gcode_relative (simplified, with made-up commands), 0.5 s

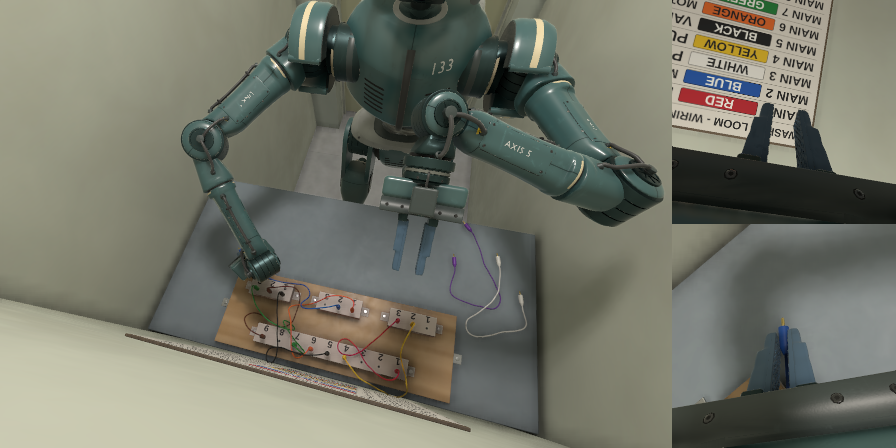R 437 -371 52, -29 -61 -73, -88 48 -5, 10. L 511 58 450, 82 0 -57, 0 100 1, 22. Base. Camera 676 19 906, -41 -16 -90, -24 97 -6

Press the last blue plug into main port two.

T1 G91 G1 X39.9 Y89.5 Z78.9 A14.5 B-23.8 C-2.3 S0.1
